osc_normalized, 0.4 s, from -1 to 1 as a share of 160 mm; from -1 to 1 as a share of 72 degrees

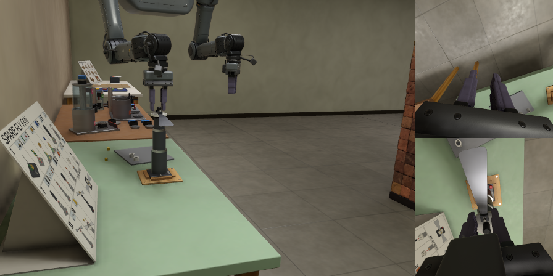R 474 -173 249, -3 1 -100, 16 99 0, 28. L 264 257 274, -1 0 -100, 74 -67 0, 27. Base. Camera 1653 -607 438, -86 46 -23, 47 88 3

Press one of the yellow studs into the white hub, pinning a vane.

[-0.101, -0.052, 0.161, 0.000, -0.002, -0.034, 0.40, 0.000, 0.000, 0.000, 0.000, 0.000, 0.000, 0.43, 0.000, 0.000, 0.000]
